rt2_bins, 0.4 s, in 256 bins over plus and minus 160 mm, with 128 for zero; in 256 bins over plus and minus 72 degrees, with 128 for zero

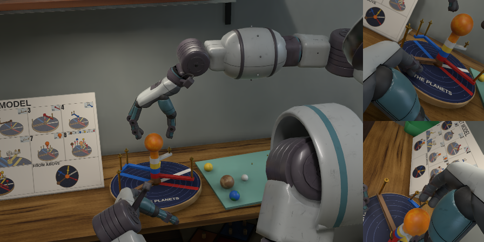R 618 417 195, 2 -1 -100, 33 95 0, 68, tips 21 13 153, 34 102 154, 9 102 154. L 452 444 46, 40 -71 -57, -87 -49 0, 119, tips 21 14 152, 30 -130 154, 9 -131 154. Base. Camera -573 572 757, 90 -18 -40, -20 -98 -2

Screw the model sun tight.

0 128 128 127 128 128 184 107 128 128 128 128 128 128 128 128 128 128 128 127 128 128 128 0 128 128 128 128 128 128 128 128 128 128 128 128
